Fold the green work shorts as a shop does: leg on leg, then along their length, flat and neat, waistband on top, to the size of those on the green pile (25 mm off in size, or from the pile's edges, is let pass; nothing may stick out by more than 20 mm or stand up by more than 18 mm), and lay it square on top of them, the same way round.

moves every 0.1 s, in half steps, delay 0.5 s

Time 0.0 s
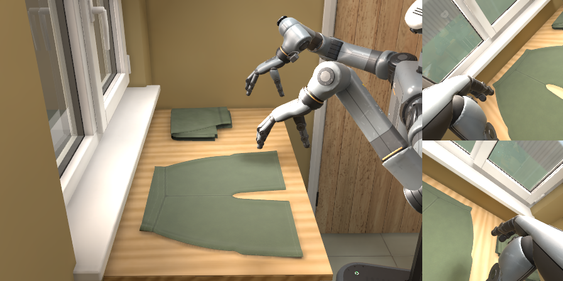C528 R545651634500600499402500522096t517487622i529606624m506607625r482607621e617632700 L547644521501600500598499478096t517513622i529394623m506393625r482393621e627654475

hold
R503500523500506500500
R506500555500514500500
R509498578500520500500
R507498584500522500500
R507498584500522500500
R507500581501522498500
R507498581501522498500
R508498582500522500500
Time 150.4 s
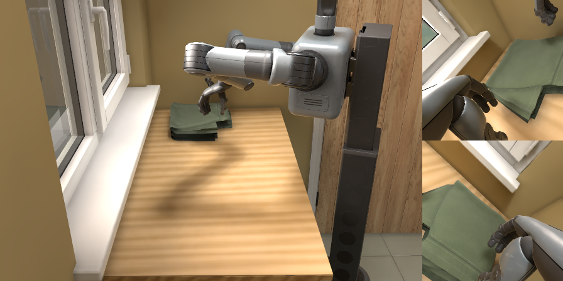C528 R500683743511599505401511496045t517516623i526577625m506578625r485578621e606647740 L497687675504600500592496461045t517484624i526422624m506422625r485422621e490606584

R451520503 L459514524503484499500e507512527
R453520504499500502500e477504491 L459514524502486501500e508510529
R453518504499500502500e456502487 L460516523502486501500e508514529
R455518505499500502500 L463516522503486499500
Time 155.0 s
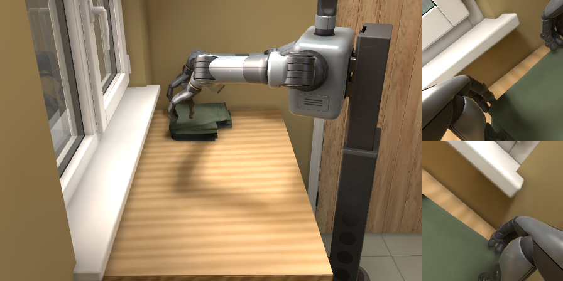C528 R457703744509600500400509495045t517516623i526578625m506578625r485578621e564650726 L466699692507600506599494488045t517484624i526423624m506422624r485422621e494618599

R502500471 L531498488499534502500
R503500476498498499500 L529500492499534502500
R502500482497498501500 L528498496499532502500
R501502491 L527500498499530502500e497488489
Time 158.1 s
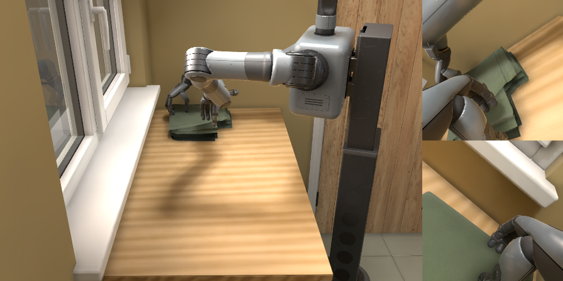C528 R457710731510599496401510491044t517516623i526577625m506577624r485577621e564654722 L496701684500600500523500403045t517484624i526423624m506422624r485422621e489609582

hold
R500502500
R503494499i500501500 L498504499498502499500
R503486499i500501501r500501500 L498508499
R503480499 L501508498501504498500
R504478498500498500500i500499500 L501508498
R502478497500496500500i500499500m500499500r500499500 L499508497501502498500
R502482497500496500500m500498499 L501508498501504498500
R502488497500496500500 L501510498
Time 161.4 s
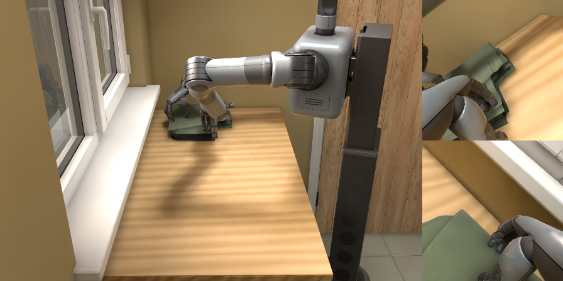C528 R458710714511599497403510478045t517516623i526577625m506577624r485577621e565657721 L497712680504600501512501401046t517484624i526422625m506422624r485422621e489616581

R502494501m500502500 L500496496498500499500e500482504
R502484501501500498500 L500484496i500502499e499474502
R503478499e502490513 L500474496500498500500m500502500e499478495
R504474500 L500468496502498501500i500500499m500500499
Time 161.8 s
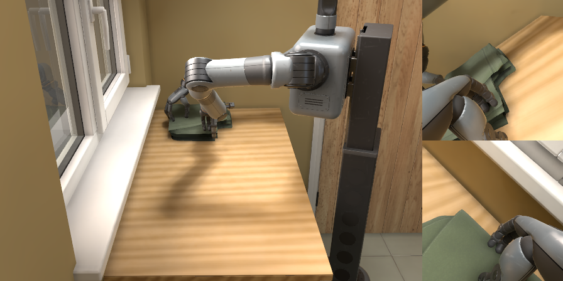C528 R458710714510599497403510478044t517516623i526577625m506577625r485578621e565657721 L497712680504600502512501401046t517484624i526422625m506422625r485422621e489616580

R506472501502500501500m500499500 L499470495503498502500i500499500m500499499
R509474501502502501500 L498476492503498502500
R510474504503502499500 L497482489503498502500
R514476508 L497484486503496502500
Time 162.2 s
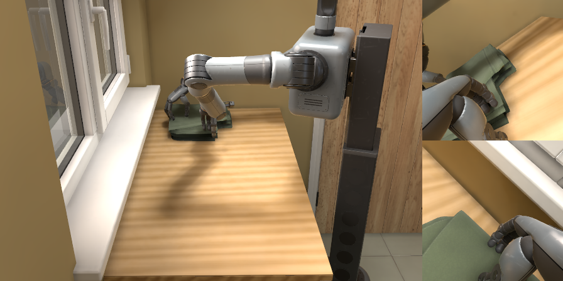C528 R458707714511599498403510478045t517516623i526577625m506578625r485578621e566657722 L497709679505600502513501401044t517484624i526424625m506423626r485422621e489613579

R520476513502502501500 L494486480503494502500
R528476515502504501500 L491488473505490503500
R536476522503504499500 L489490465506488501500
R543478526503504499500 L486490458506486501500
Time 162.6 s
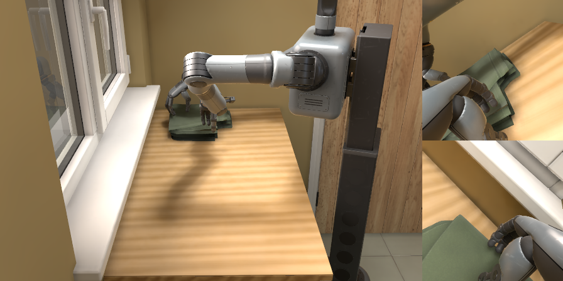C528 R460701715511599499403510479045t517516623i526577625m506578625r485578621e567655724 L496704678503600505514504401045t517484624i526423624m506423625r485422621e489611575

R548478529503504499500 L483490455508484502500
R551478531503504499500 L483494452508484502500
R553478532503504499500 L481494454508484502500
R553480532502504501500 L481494454507482504500e520518444
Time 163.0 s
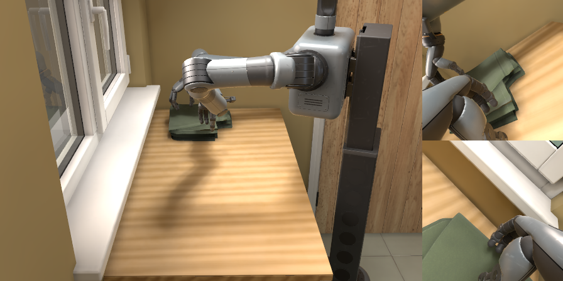C528 R466696718510599501402510482045t517516623i526577625m506577625r485578621e573655728 L494701672501600508521508403045t517484624i526423625m506422625r485422621e489613565

R552482530500504500500 L480496455507482504500e521512447
R553482525501504498500 L482496461507484504500
R552482522503504499500 L482498464507486504500
R550482521503504499500 L481498465507486504500
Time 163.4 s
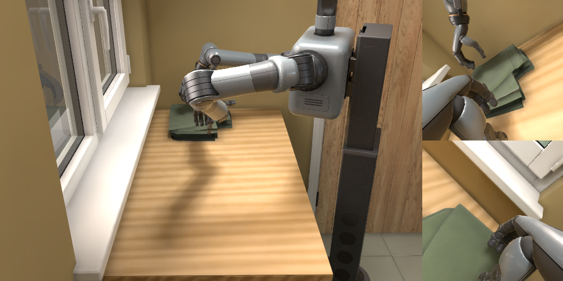C528 R477691725510599503402510485045t517516623i526577625m506577625r485578621e584654733 L490699662498599514533514407045t517484624i526423625m506422625r485422621e492618551

R551484520501504498500 L482498468507486504500
R551484520501504498500 L483498471507486504500
R553486521503504499500 L480498471507486504500
R552488518 L482498472504486505500
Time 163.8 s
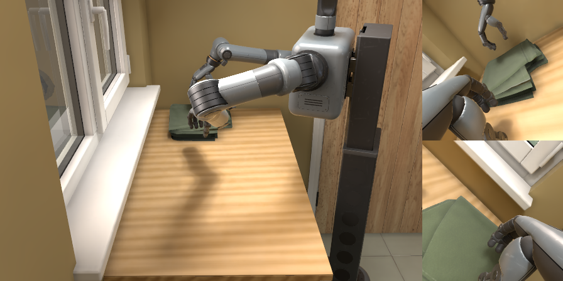C528 R488687731510599504401510488045t517516623i526577625m506577625r485578621e596652737 L486698654492598519543520412045t517484624i526423625m506422625r485422621e497621540

R552488515500504500500 L482500475504486505500
R550488514 L482500475506486506500
R550488514501502498500 L481498477506486506500
R548490513501502498500 L483500478504488505500
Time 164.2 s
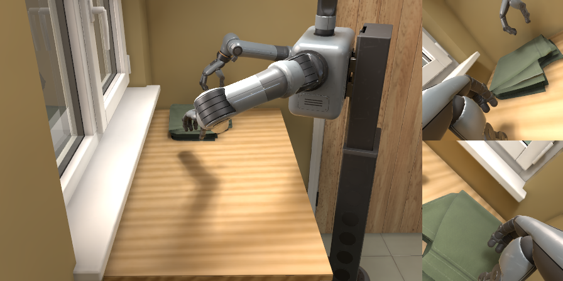C528 R500684736510599505401510492045t517516623i526577625m506577625r485578621e607649739 L481698647487597523552526419045t517484624i526423625m506422625r485422621e502625532

R546492514501504498500 L484500481504488505500e510502487
R538494511 L486500484503490502500
R520496505 L493500493502496501500
hold
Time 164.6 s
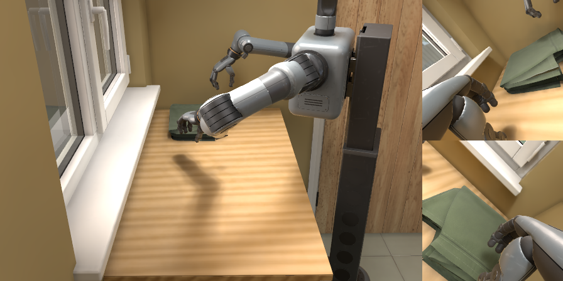C528 R511681739510599505401510494045t517516623i526577625m506577625r485578621e619646739 L477697642481595525559531426045t517484624i526423625m506422625r485422621e505627528

hold
hold
hold
hold
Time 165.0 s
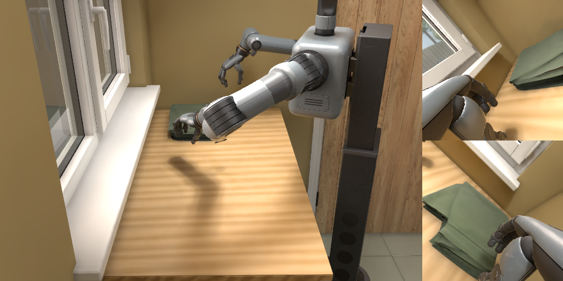C528 R519679742510599506401510496045t517516623i526577625m506577625r485578621e626644737 L474697639477594525563534430045t517484624i526423625m506422625r485422621e507627526

hold
hold
R497504498499512502500
R492510498498524503500
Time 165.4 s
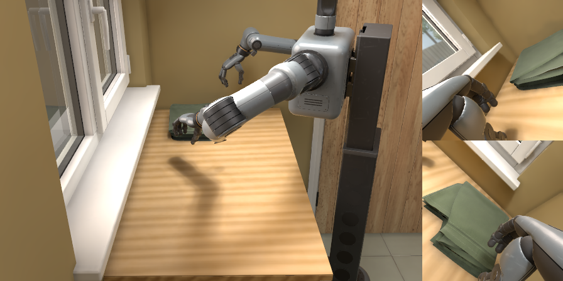C528 R519679742510599506401511496045t517516623i526577625m506577625r485578621e626644737 L474697639477594525563534430045t517484624i526423625m506422625r485422621e507627526

R490514496498528503500
R489514495498530503500
R488514497496530502500
R489516498496532502500
R489516498498532503500
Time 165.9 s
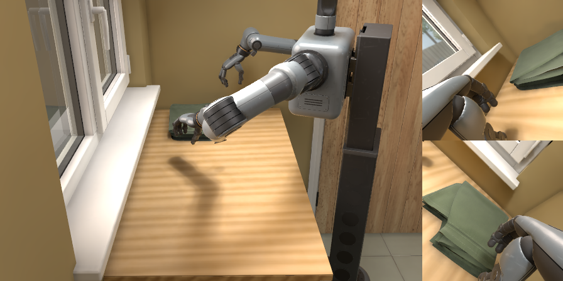C528 R518680741510599504401510502045t517516623i526577625m506577625r485578621e626645737 L474697639477594525563534430045t517484624i526423625m506422625r485422621e507627526

R489514498498532503500
R489516498498534503500
R489518498500534504500
R489516498501532503500
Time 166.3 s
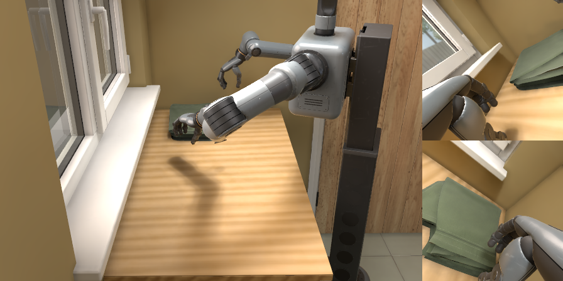C528 R516683740509600500403508524045t517516623i526577625m506577625r485578621e624649735 L474697639477594525563534430045t517484624i526423625m506422625r485422621e507627526

R489516498499532502500
R491518499498532503500
R492518502500532504500
R492516502501532503500
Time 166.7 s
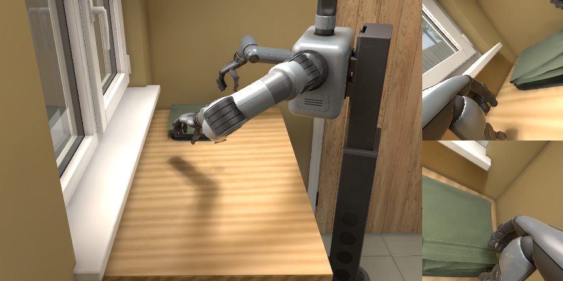C528 R513687740506600496412507548045t517516623i526577625m506577625r485578621e621654733 L474697639477594525563534430045t517484624i526423625m506422625r485422621e507627526

R492518502499532502500
R490518505501534503500
R491516511501534503500
R492516514501532503500
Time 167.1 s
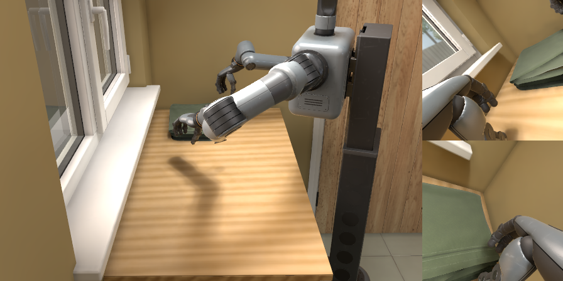C528 R511691740502600494427506568045t517516623i526577625m506577625r485578621e617659730 L474697639477594525563534430045t517484624i526423625m506422625r485422621e507627526

R492518516501532503500
R491516518501530503500
R493516519501528503500e475508494
R493516519500526500500e479504496
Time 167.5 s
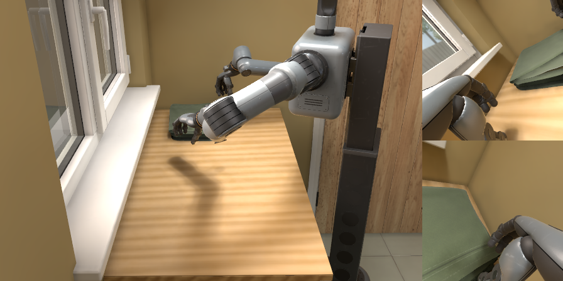C528 R509694741499600494446505584045t517516623i526577625m506577625r485578621e612664727 L474697639477594525563534430045t517484624i526423625m506422625r485422621e507627526

R494516517500522500500
R495514516502518501500
R497514512502514501500
R498514511500508500500
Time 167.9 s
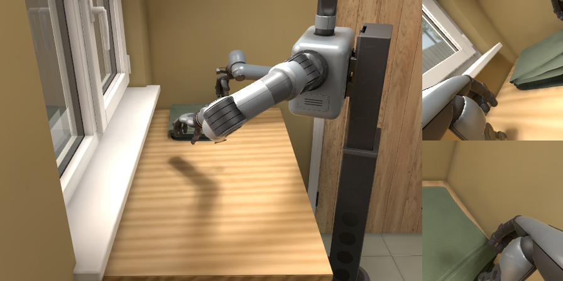C528 R507698745495600494467504594045t517516623i526577625m506577625r485578621e607667725 L474697639477594525563534430045t517484624i526423625m506422625r485422621e507627526

R498514511500506500500
R498512508
R499512506499504502500
R499512506
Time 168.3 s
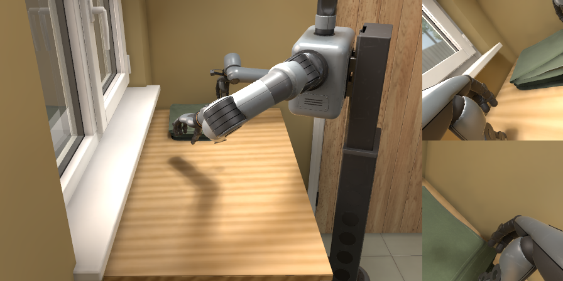C528 R506702748494600496482503598045t517516623i526577625m506577625r485578621e603668724 L474697639477594525563534430045t517484624i526423625m506422625r485422621e507627526

R499512506
hold
hold
hold
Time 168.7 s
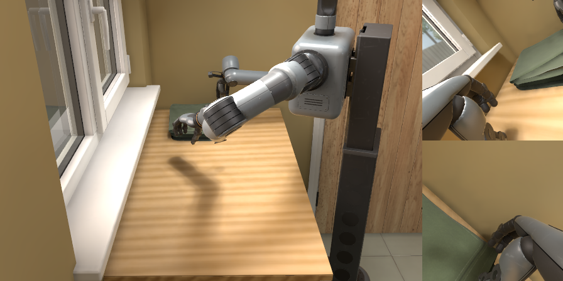C528 R505705750494600496487503599045t517516623i526577625m506577625r485578621e602669723 L474697639477594525563534430045t517484624i526423625m506422625r485422621e507627526

hold
R500504500
R499510502
R497514501
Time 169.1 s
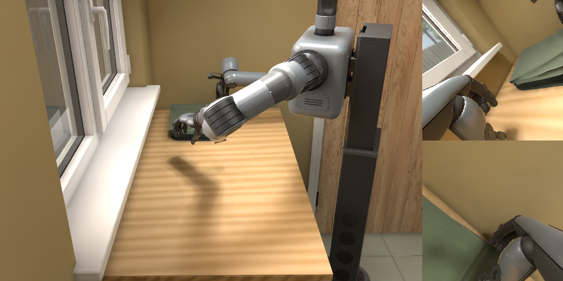C528 R505706751493600495488504599045t517516623i526577625m506577625r485578621e602669723 L474697639477594525563534430045t517484624i526423625m506422625r485422621e507627526

R497514501
R497512501
R497512501
R497512501
R498510499
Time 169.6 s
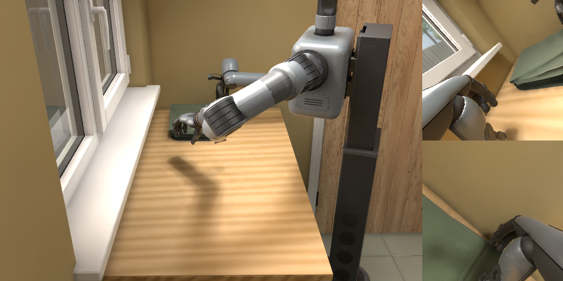C528 R505708751493600495488504599045t517516623i526577625m506577625r485578621e602670723 L474697639477594525563534430045t517484624i526423625m506422625r485422621e507627526

R498506499
hold
hold
Rm500501500
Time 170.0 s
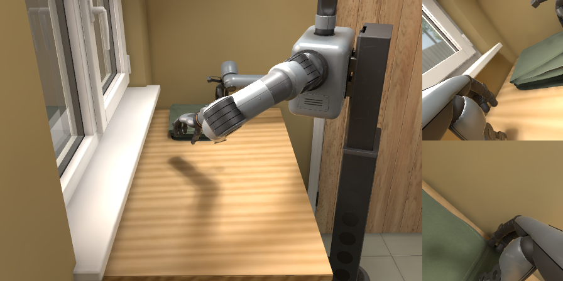C528 R504711751493600495488504599045t517516623i526578625m506577625r485578621e601670722 L474697639477594525563534430045t517484624i526423625m506422625r485422621e507627526

Rt501500500
R500506500500500500500
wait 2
R499496497m500501501
R499488497
R499480497499498497500 L500500500
R501476494
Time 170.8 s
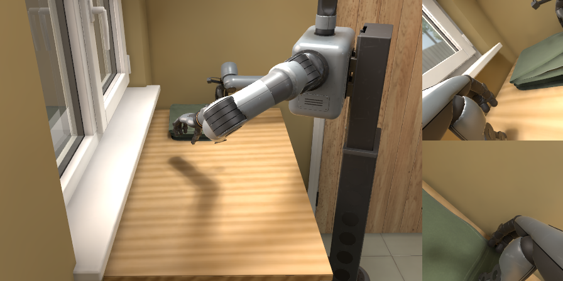C528 R504711751493600496488503599045t517516623i526577625m506577624r485578621e601670722 L474697639477594526563534430045t517484624i526423625m506422625r485422621e507627526

R502474492501496498500
R502472489501496498500
R503472488499494497500e501492510
R504472486499490497500e504490512
R507474481499486497500
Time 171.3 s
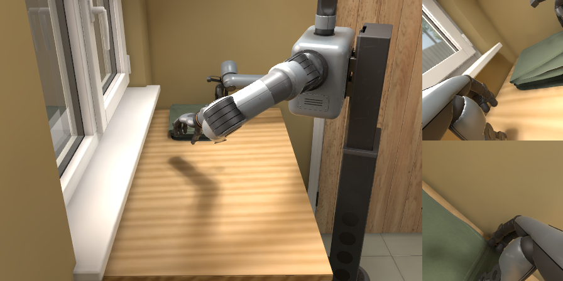C528 R504708751494600496487504599046t517516623i526578625m506578625r485578621e600670722 L474697639477594525563534430045t517484624i526423625m506422625r485422621e507627526

R509474477501482498500
R512474472502476497500
R512474470500472496500
R513476468500468496500
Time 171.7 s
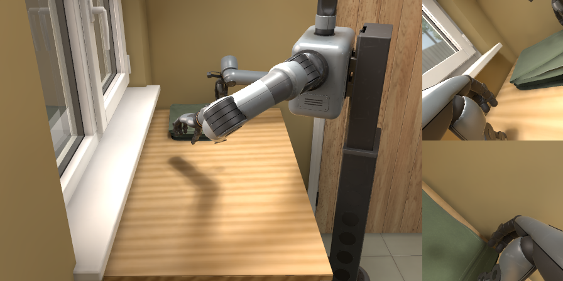C528 R504702748496600496483504598046t517516623i526578625m506578625r485578621e601668724 L474697639477594525563534430045t517484624i526423625m506422625r485422621e507627526

R515478467499468497500
R514478469501468498500
R512482472501472498500
R508490484501484498500
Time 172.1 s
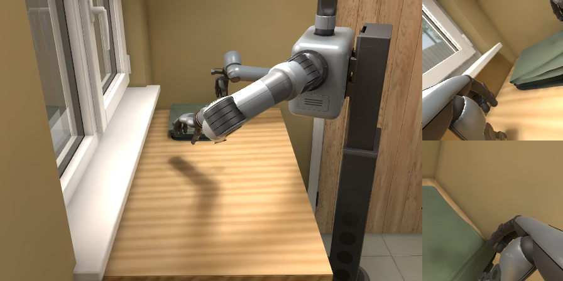C528 R507696743498600496468503595046t517516623i526578625m506578625r485578621e605667726 L474697639477594525563534430045t517484624i526423625m506422625r485422621e507627526

hold
hold
R500500500498500499500
hold
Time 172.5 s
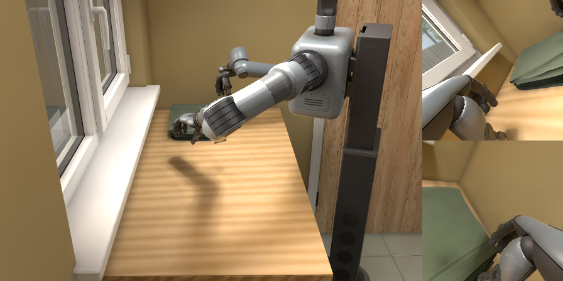C528 R510691736501600497446503584046t517516623i526578625m506578625r485578621e611664728 L474697639477594525563534430045t517484624i526423625m506422625r485422621e507627526

hold
R505496499500494500500t500497500i500503500m500502499r500503500 L504496500t500503500i500497500m500497500r500498500
R513492498500486500500t500492500i501508500m500508499r499508500 L509492501t500508500i501492500m500492500r499492500
R517488499501482498500t500486500i501513500m500513500r499513500e526482511 L512490500t500513500i501486500m500487500r499487500
